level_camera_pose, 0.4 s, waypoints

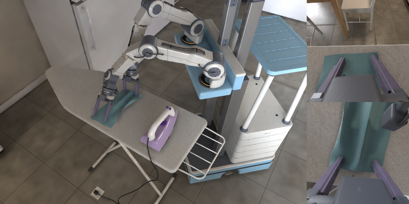R -172 1140 1093, -12 97 -19, -87 -1 50, 73. L -333 1140 907, -33 74 -59, -87 0 49, 64. Camera 2035, -2 75 66, 100 3 0
R457785523488597481413499550073 L417785477467574441413500549064

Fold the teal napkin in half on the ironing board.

R459786522489598481413500550079 L417786476467574441413500549064
